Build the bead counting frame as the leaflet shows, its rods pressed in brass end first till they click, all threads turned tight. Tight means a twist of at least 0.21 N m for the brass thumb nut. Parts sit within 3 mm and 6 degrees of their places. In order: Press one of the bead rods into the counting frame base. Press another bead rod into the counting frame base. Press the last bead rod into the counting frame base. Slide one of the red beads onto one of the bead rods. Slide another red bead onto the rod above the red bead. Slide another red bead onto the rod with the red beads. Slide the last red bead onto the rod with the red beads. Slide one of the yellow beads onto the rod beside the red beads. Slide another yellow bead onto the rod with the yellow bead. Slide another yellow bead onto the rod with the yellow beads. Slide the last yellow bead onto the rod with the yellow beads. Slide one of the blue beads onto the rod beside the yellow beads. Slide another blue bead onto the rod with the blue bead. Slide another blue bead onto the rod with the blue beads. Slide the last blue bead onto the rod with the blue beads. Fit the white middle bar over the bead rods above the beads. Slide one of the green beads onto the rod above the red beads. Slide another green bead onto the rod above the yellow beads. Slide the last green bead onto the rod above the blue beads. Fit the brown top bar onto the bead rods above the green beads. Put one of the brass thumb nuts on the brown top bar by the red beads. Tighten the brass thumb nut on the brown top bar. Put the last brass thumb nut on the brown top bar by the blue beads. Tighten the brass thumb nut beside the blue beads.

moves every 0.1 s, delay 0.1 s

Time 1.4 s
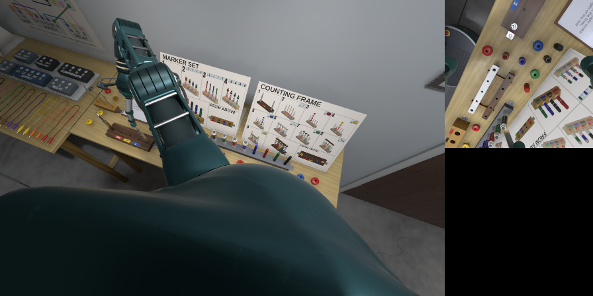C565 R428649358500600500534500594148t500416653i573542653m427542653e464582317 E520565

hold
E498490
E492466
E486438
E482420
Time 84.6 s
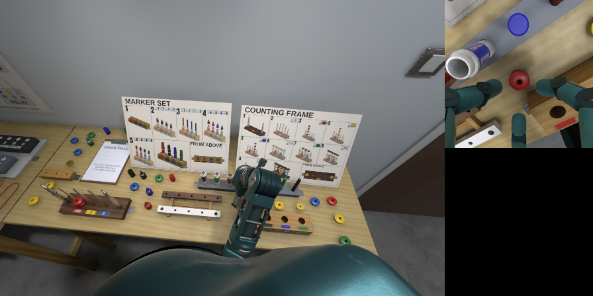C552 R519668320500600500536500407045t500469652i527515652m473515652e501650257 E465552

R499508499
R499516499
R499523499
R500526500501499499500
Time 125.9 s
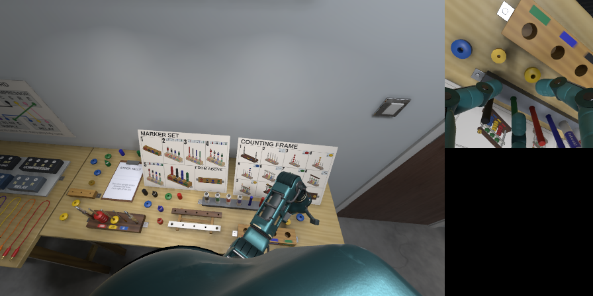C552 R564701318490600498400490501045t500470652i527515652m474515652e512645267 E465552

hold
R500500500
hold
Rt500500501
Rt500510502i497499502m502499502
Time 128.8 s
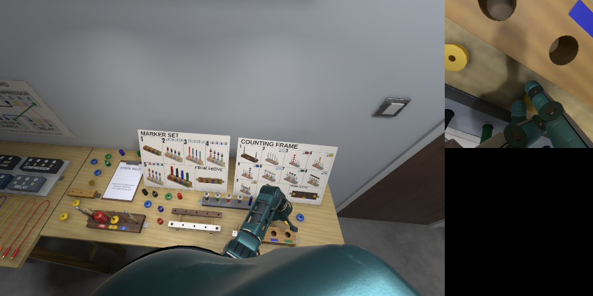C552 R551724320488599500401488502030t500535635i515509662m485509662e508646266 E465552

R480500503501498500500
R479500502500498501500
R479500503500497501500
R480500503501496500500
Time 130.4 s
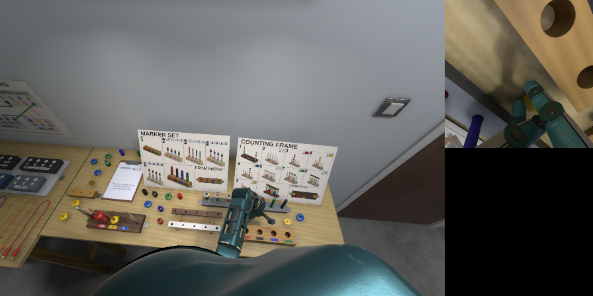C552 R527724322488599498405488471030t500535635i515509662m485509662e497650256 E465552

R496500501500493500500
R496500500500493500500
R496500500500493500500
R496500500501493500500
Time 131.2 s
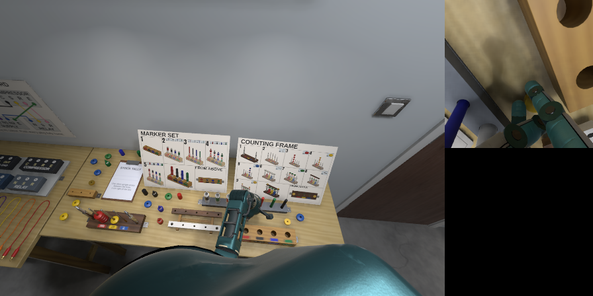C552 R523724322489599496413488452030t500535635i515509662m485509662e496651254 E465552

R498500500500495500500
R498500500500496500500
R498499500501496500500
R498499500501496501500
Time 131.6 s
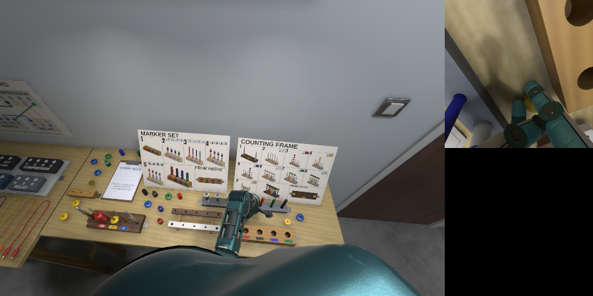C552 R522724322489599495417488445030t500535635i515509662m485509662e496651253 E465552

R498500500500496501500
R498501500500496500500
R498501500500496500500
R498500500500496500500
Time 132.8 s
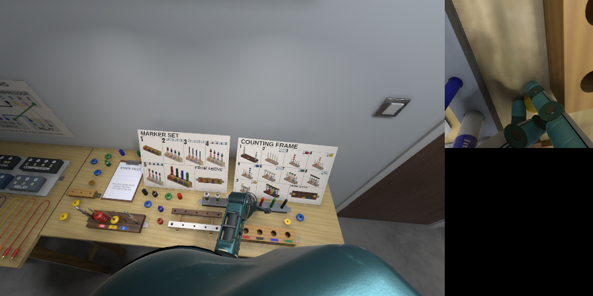C552 R520724322490599494428488432030t500535635i515509662m485509662e496651252 E465552

R499500500500497500500
R499500500500498500500
R499499500500498500500
R499499500500498500500
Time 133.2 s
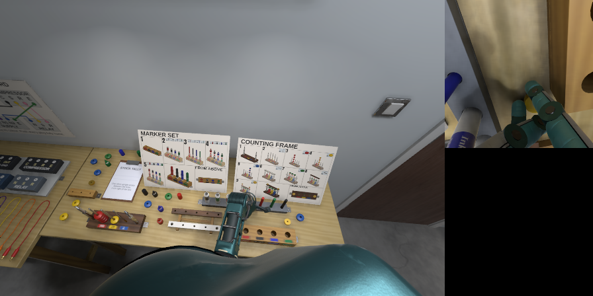C552 R519724322490599493431488429030t500535635i515509662m485509662e495651252 E465552

R500500500
hold
hold
hold
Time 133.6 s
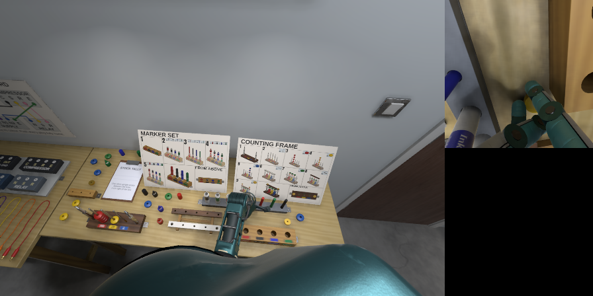C552 R519724322490599493432488428030t500535635i515509662m485509662e495651251 E465552

R500500500500499500500
R499500500500498500500
R499500500500498500500
R499500500500498500500
hold
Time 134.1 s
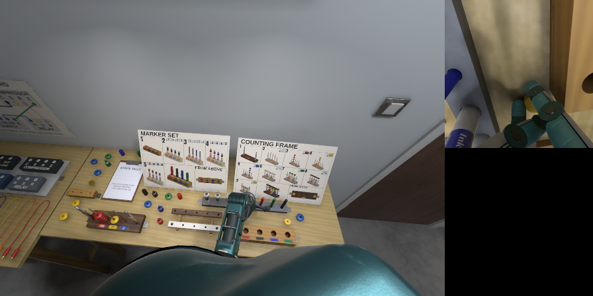C552 R519724322490599493433488426030t500535635i515509662m485509662e495651251 E465552

R500499500
R502492501
R503485503
R503478503
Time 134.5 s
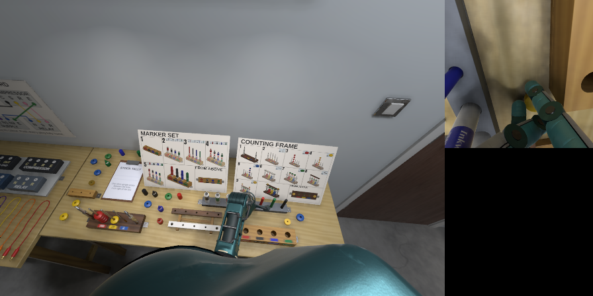C552 R519722323490599493434488426030t500535635i515509662m485509662e495651251 E465552

R501473501
R495471494501500500500
R490473487
R487485477
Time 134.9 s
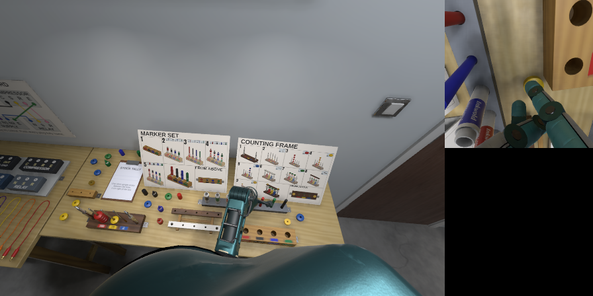C552 R519711322490599494434489426030t500535635i515509662m485509662e495651249 E465552

R487497471499500500500
R489504475
R493504485499500501500
R497502494
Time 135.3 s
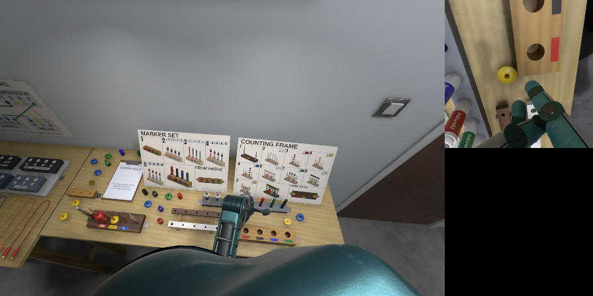C552 R514708312491599494434489426030t500535635i515509662m485509662e492652239 E465552

R500501499
hold
hold
Rt500499501i501500500m499500500
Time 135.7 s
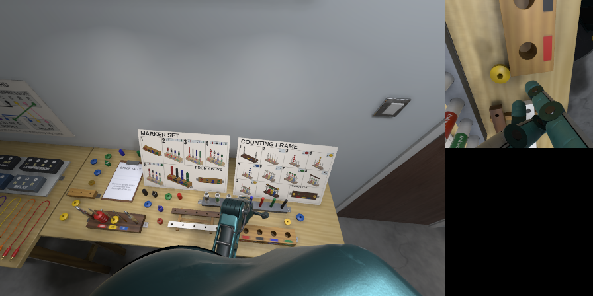C552 R513709310490599493434488426030t500535635i515509662m485509662e491652237 E465552

Rt500484512i509505501m491505501
Rt500453525i528516501m472516501
Rt500423525i544525496m454527496
Rt500404507i542524493m454527491
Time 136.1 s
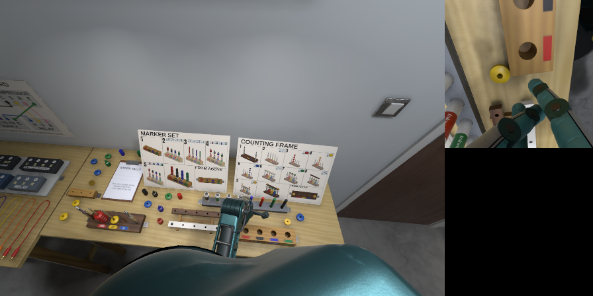C552 R513709311490599493434488426032t500517648i524514663m476514663e492652238 E465552

Rt500432495i535520489m466520489
hold
Rt500484494
hold
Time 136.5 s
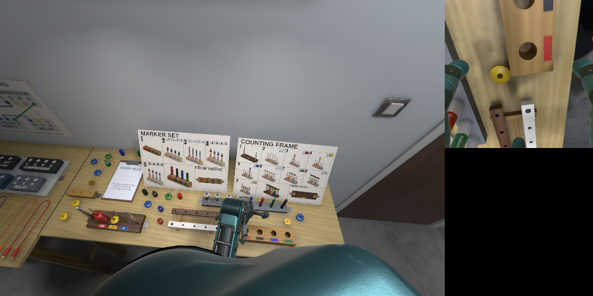C552 R513709311490599493434488426141t500425656i569540655m430541654e492652238 E465552

Rt500500498i499499500m502499500
Rt500510499i493496500m507496500
Rt500513499i490494500m511494500
Rt500510499i491495499m510494499
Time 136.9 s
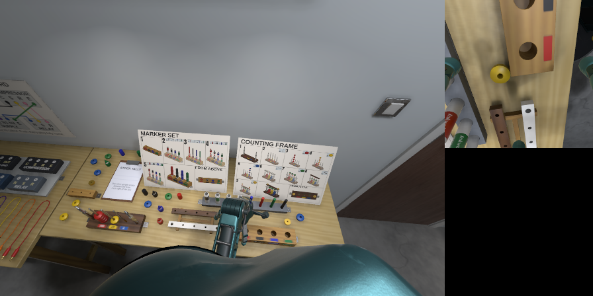C552 R513709311490599493434488426138t500425653i568539653m432539653e492652238 E465552

Rt500506500i491495500m510494500
Rt500504500i490494500m510494500
Rt500504500i490494500m511494500
Rt500505500i490494500m510494500
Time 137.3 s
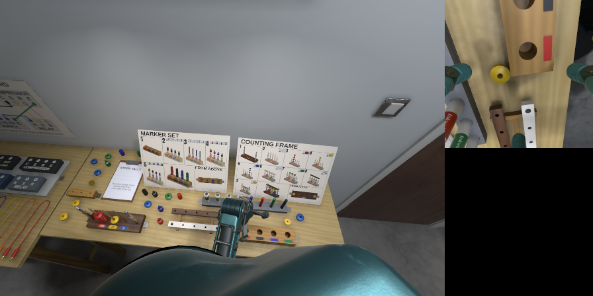C552 R513709311490599493434488426113t500434653i556532653m445532653e492652238 E465552

Rt500507500i490494500m510494500
Rt500508500i490494500m511494500
Rt500508500i490494500m510494500
Rt500508500i490494500m510494500
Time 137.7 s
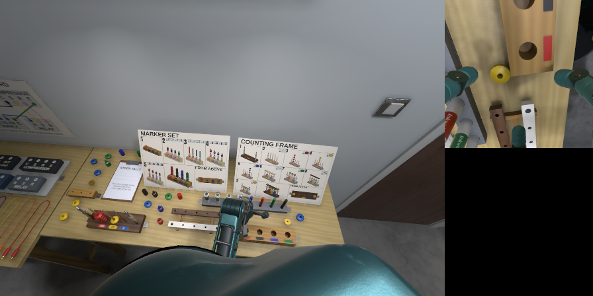C552 R513709311490599493434488426091t500441653i545526653m456525652e492652238 E465552

Rt500508500i490494500m510494500
Rt500510500i489494500m510494500
Rt500512500i490494500m504497500
Rt500512500i495497500m504497500
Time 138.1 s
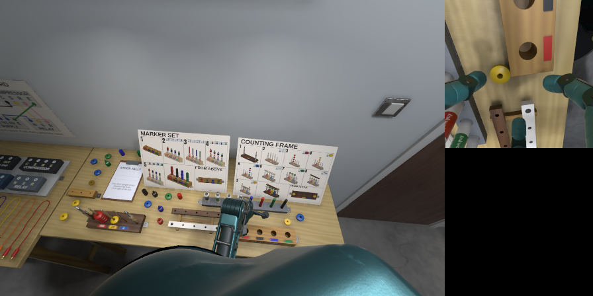C552 R513709311490599493434488426066t500451653i533519653m468518653e492652238 E465552

Rt500512500i497498500m503498500
R500499501500503499500t500501499i497498499m503498499
R500499502501508498500t500504499i492496498m508495498
R500499505502516496500t500504500i499500500m501500500
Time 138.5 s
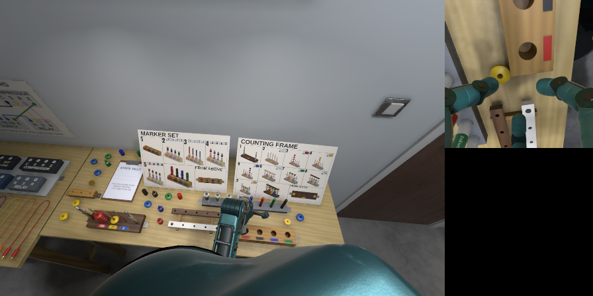C552 R513709311490599493433488427049t500465652i527516653m473516652e492652238 E465552

R501499506501524495500t500503500i498499500m502499500
R501501508501530495500t500500501i503502501m497502501
R500504509501532495500t500502500
R500506508501529496500
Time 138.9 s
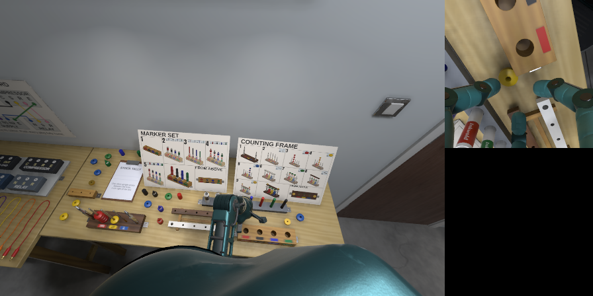C552 R514709314496600498409495458044t500467652i525514652m475515652e492652243 E465552

R500508506501524497500
R500509505501516498500
R500509503500509499500
R500506501500504500500
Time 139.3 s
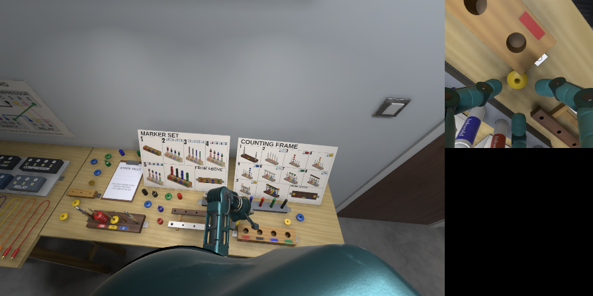C552 R514712316500600500401500486044t500469652i526515653m473515652e492652248 E465552

hold
hold
R499507501
R499516501
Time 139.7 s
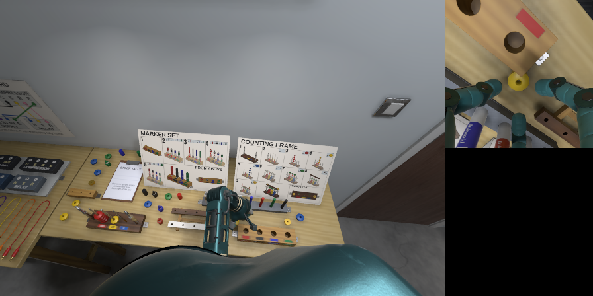C552 R514714317500600500401500490045t500469652i526515653m473515652e492652249 E465552

R500523501
R500525500
R500521500
R500514500t500502500i497498500m502499500
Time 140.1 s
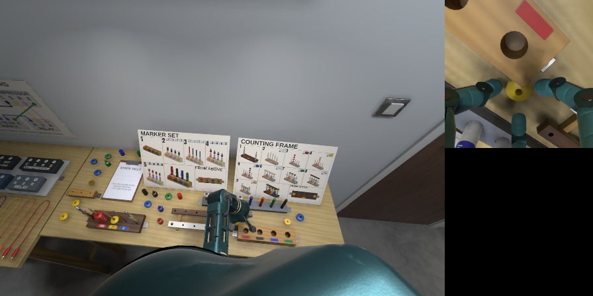C552 R514723317500600500401500490045t500469652i526515653m473515652e493651251 E465552

R500506500t500508500i493496500m507496500
Rt500511500i490494500m510494500
Rt500510500i495497500m509495500
Rt500502500m501499500
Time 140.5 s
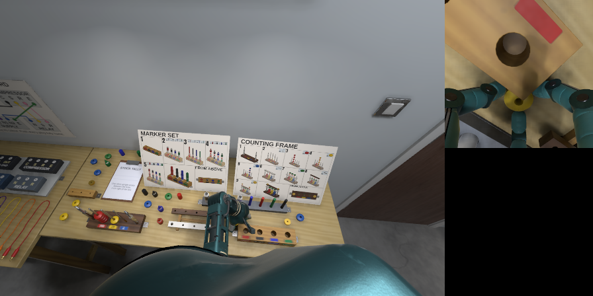C552 R514726317500600500401500490032t500476652i521512653m479512653e493651251 E465552

Rt500503498i494497497m505497497
Rt500506496i489494494m510495494
Rt500510495i486492493m513493493
R500494500t500509496
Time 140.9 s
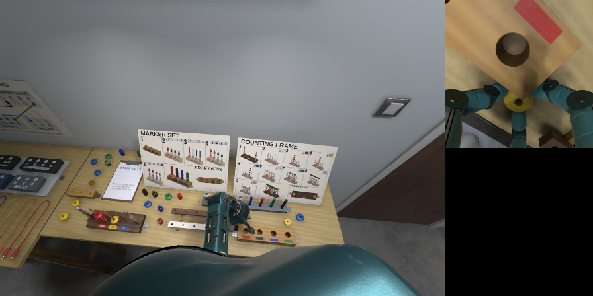C552 R514726317500600500401500490028t500478652i519511652m480512652e493651251 E465552

R500485500
R500473500m512493495
R500465499
R501463496500501500500
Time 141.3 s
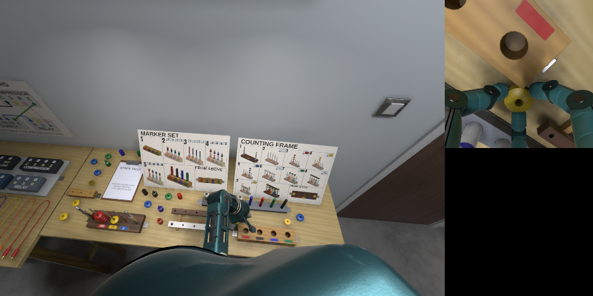C552 R514719317500600500401500490028t500478652i519511652m480511652e492651250 E465552

R502463493499502500500
R503460489499503500500
R504457485499503500500
R505456483500504500500
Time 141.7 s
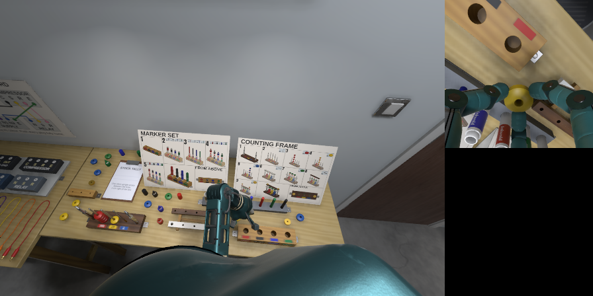C552 R515703314500600500400500492028t500478652i519511652m480511652e492652247 E465552

R505456483500504500500
R504461484499503500500
R503468487499503500500
R503478492
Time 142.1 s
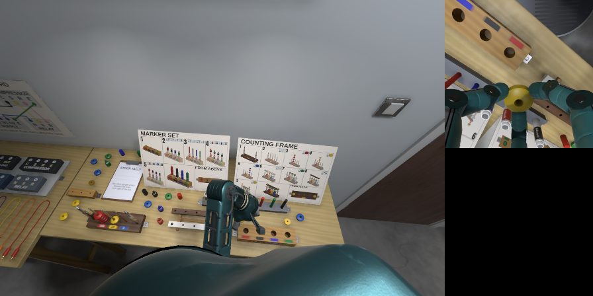C552 R516682306500600501400500498028t500478652i519511652m480511652e493652246 E465552

R502487495
R501494498
hold
hold
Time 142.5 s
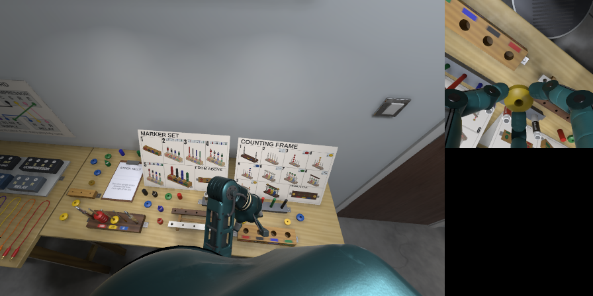C552 R517677304500600500400500499028t500478652i519511652m480511652e493652247 E465552

hold
B500500503
B500500510
B500500522
B500500534
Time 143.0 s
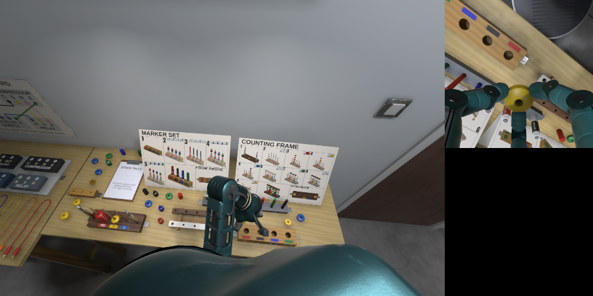C552 R517677304500600500400500499028t500478652i519511652m480511652e493652247 E465552

R499500500 B500500545
B500500555
B500500563
B500500569
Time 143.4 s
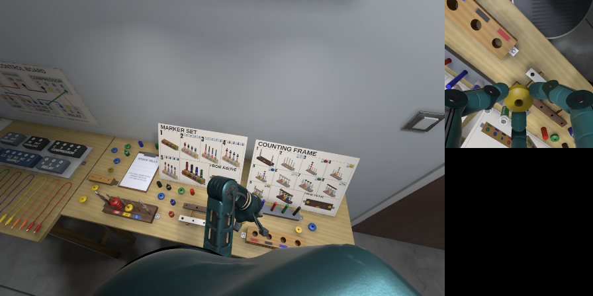C552 R517677304500600500400500499028t500478652i519511652m480511652e492652247 E465552

B500500573
R499500500 B500500576
B500500579
B500500579
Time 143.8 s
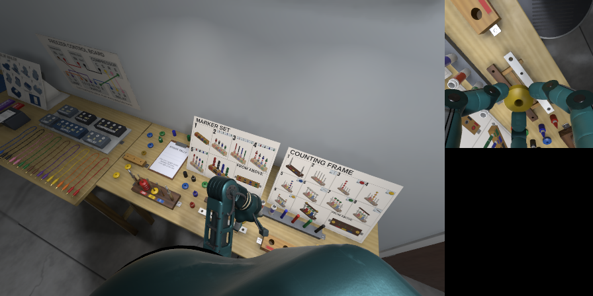C552 R517678304500600500400500499028t500478652i519511652m480511652e493652247 E465552

B500500576
B500500572
B500500566
B500500558
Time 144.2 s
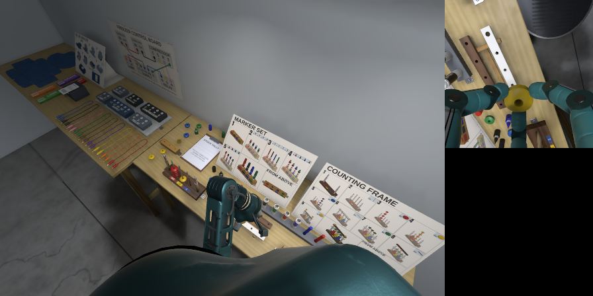C552 R517678304500600500400500499028t500478652i519511652m480511652e492652247 E465552

B500500550
R501500499 B500500541
B500500530
B500500518
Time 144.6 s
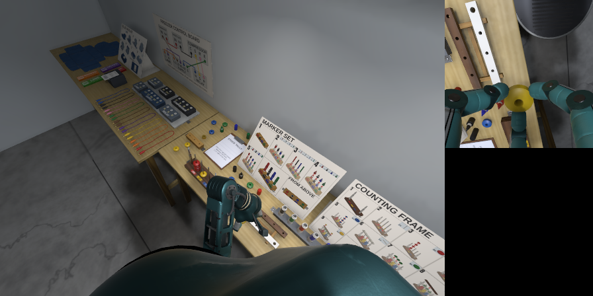C552 R517678304500600500400500499028t500478652i519511652m480511652e493652247 E465552

R501500500
B505500500
B514500499
B523500499
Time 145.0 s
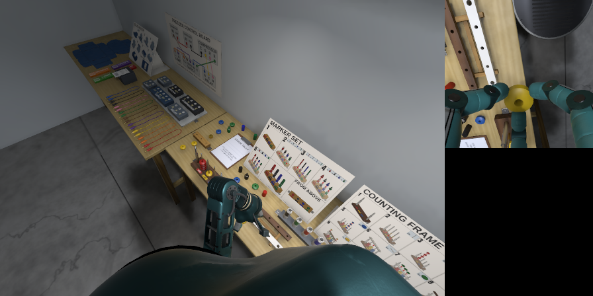C552 R517677304500600500400500499028t500478652i519511652m480511652e492652247 E465552

B532500499
B540500499
B548500499
B554500500
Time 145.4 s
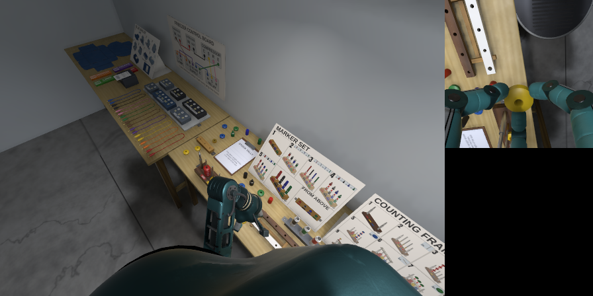C552 R517678304500600500400500499028t500478652i519511652m480511652e492652247 E465552

B559500500
B563500500
B567500499
B570500500
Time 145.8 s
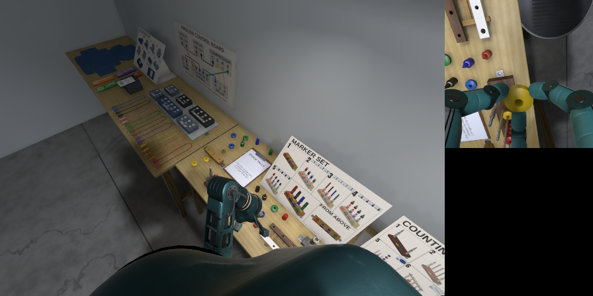C552 R517678304500600500400500499028t500478652i519511652m480511652e490652250 E465552

B570500500
B569500500
B568500499
B566500500
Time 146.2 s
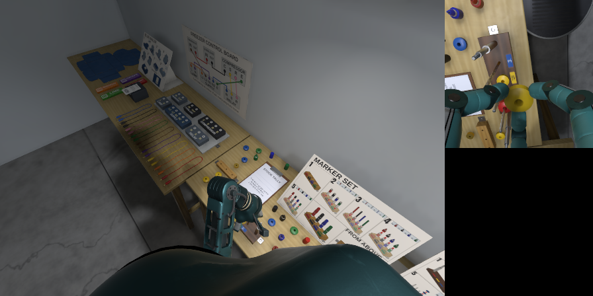C552 R517678304500600500400500499028t500478652i519511652m480511652e493652246 E465552

B561500500
B555500500
Rt500508497i487493494m513494494 B549500499
B542500500
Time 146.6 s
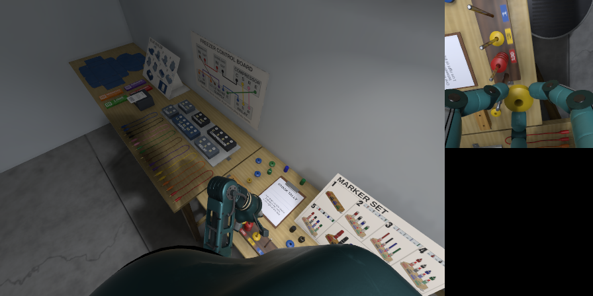C552 R517678304500600500400500499028t500478652i519511652m480511652e493652246 E465552

B535500500
B526500500
R501499499 B517500500
B508500500
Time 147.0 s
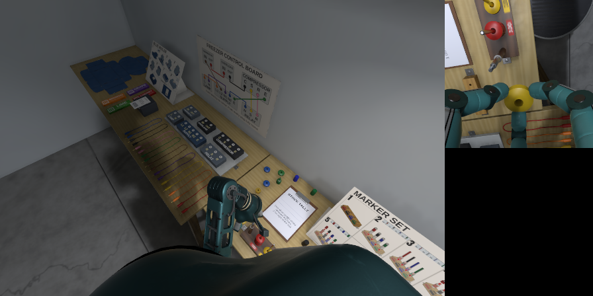C552 R517678304500600500400500499028t500478652i519511652m480511652e493652246 E465552

B502500494
B499500480
B499500464
R501500500500501500500 B500500450
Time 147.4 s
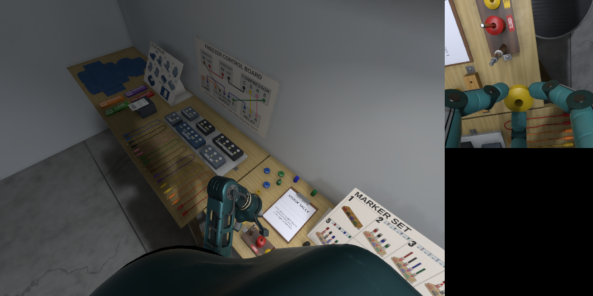C552 R517677304500600500400500499028t500478652i519511652m480511652e493652247 E465552

B500500439
B500500431
B500500429
B500500431
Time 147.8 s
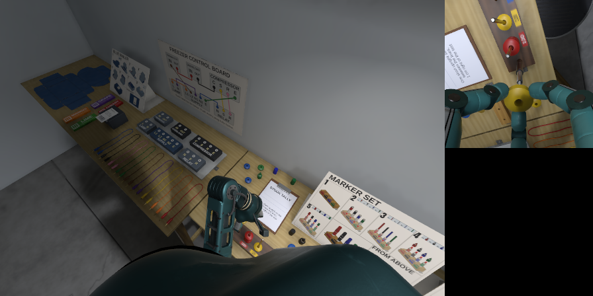C552 R518677304500600500400500500028t500478652i519511652m480511652e493652247 E465552

B500500438
Ri487493494m513494494 B500500448
Ri487493494m513494494 B500500461
Ri487493494m513494494 B500500476
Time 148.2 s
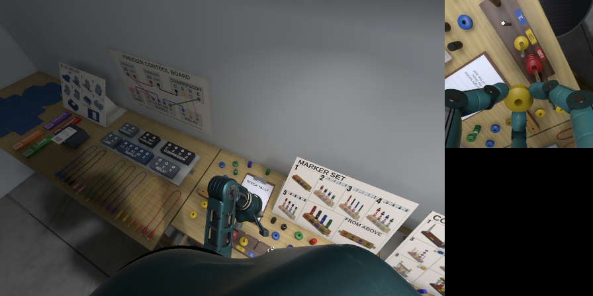C552 R517677304500600500400500500028t500478652i519511652m480511652e493652247 E465552

R499500500i487493494m513494494
Rm513494494
Rm513494494
Rm513494494
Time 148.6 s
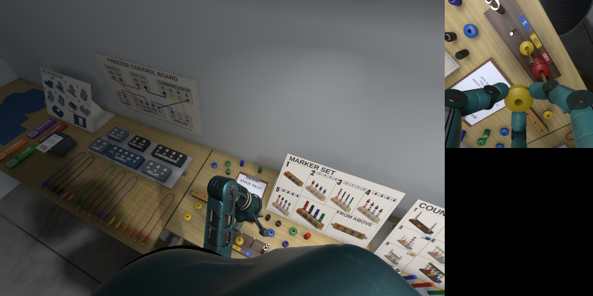C552 R517677304500600500400500500028t500478652i519511652m480511652e493652247 E465552

Rm513494494
Rm513494494
Rm513494494
Rm513494494
Rm513494494
Rm513494494
R500500498m513494494
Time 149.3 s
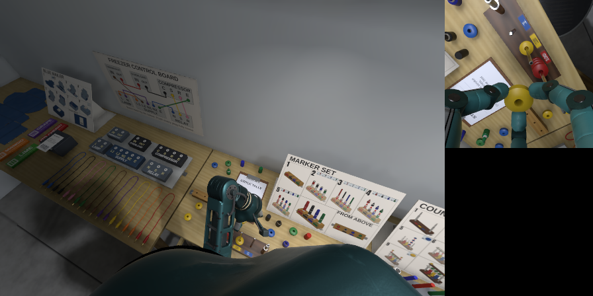C552 R517677304500600500400500500028t500478652i519511652m480511652e493652247 E465552

R499502493m513494494
R499504487500501500500m513494494
R500507481m513494494
R500509479500501500500m513494494
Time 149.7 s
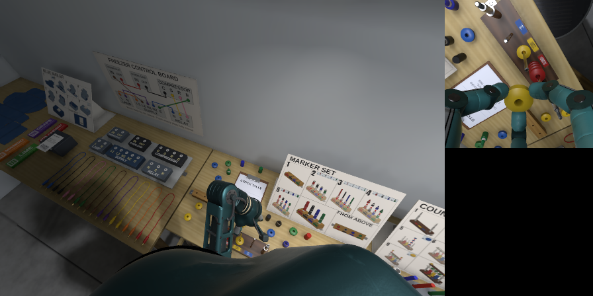C552 R517679300500600500400500501028t500478652i519511652m480511652e492652244 E465552

R500510487500501500500i486493493m513494494
R500509496i486493493m513494494
R500506500i486493493m513494494
Ri487494494m513494494
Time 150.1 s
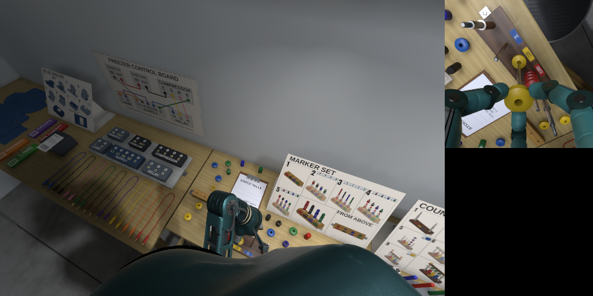C552 R517683296500600500400500502028t500478652i519511652m480511652e492652237 E465552

Ri487494494m513494494
Ri487494494m513494494
R500501499i487494494m513494494
R499508499i487494494m513494494
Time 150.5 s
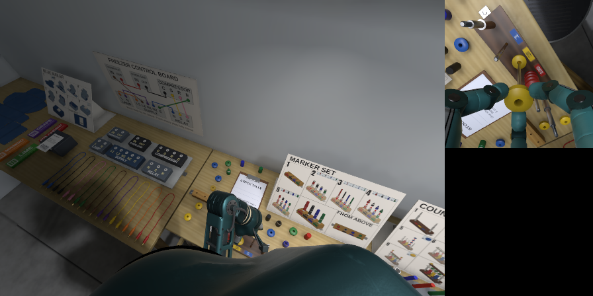C552 R517683296500600500400500502028t500478652i519511652m480511652e492652236 E465552

R499515499i487494494m513494494
R500521499i487494494m513494494
R500528500i487494494m513494494
R500537500i487494494m513494494
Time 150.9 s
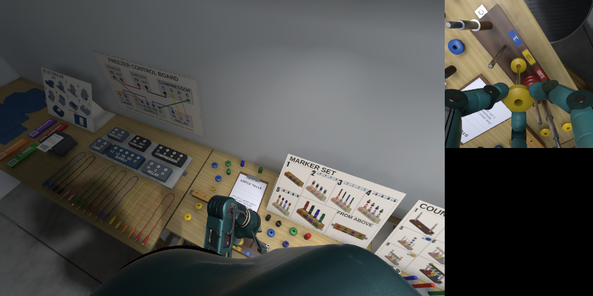C552 R517690295500600500400500502028t500478652i519511652m480511652e491652234 E465552

R500542500t500505498i491496496m509496496
R500541500t500501499i498499499m502499499
R500535500t500499500i501500500m499500500
R500524500t500499500i501501500m499501500
